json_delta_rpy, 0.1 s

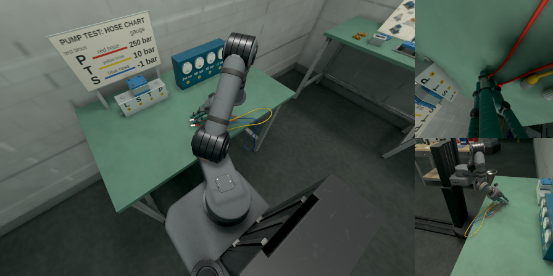R 516 -185 821, 55 41 -73, -58 -44 -69, 22. Base. Camera -5 126 1518, 44 -34 -83, -61 -79 0

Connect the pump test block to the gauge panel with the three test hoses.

{"arm": {"position": {"x": -0.2, "y": 0.0, "z": -0.8}, "grip": 0.00}}
